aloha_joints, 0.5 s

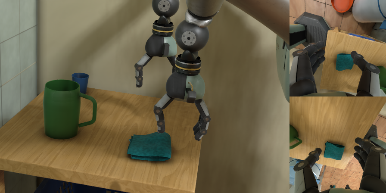R joints 118 24 -111 115 -71 19 -23, 456 -84 171, 0 0 -100, -92 -40 0, 89, tips 0 -54 145, 23 53 147, 0 53 147, -23 53 147. L joints 126 39 -119 140 -66 13 16, 358 171 151, 0 0 -100, 99 16 0, 70, tips 0 45 145, 23 -42 147, 0 -43 147, -23 -43 147. Torso joints 597. Camera 310 1175 615, 13 -92 -36, -98 -17 9
[2.192, 0.681, -2.086, 2.449, -1.149, 0.227, 0.283, 0.56, 0.000, 0.045, 0.145, 0.023, -0.042, 0.147, 0.000, -0.043, 0.147, -0.023, -0.043, 0.147, 2.058, 0.414, -1.936, 2.014, -1.237, 0.326, -0.409, 0.71, 0.000, -0.054, 0.145, 0.023, 0.053, 0.147, 0.000, 0.053, 0.147, -0.023, 0.053, 0.147, 0.597]

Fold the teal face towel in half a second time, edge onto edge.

done
